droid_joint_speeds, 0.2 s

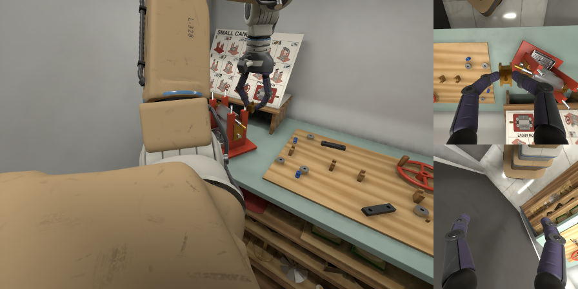R joints 161 17 -127 96 -77 61 65, 346 -216 298, 0 0 -100, 0 100 0, 126, tips 0 -74 146, 0 74 147. L joints 5 143 -22 90 -69 53 45, 244 597 237, 2 -1 -100, -72 70 -2, 17, tips 0 17 146, 0 -16 146. Torso joints 395. Base. Head 80 36. Camera 45 88 479, 14 79 -59, 99 -17 0

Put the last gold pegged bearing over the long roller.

[0.00, 0.00, 0.00, 0.00, 0.00, 0.00, 0.00, 0.00, 0.000, 0.000, 0.000, 0.000, 0.000, 0.000, -0.49, 0.02, -0.67, -0.88, 0.35, 0.53, -1.92, 0.98, 0.000, 0.000, 0.000, 0.000, 0.000, 0.000, 0.000, 0.000, 0.000, 0.00, 0.00, 0.00]
